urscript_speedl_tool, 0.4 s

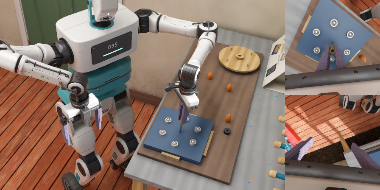R -188 1132 982, 0 100 0, 79 0 61, 128. L 214 1186 1124, -1 100 0, -36 0 93, 15. Base. Camera 1312, 3 68 73, 100 -4 0

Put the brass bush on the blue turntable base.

speedl(in_tool([0.000, 0.000, 0.000, 0.00, 0.00, 0.00]), a=5) # right
rq_move(0) # right
speedl(in_tool([0.003, 0.000, 0.000, 0.00, 0.00, -0.08]), a=5) # left
rq_move(239) # left
set_base([0.000, 0.000, 0.000])
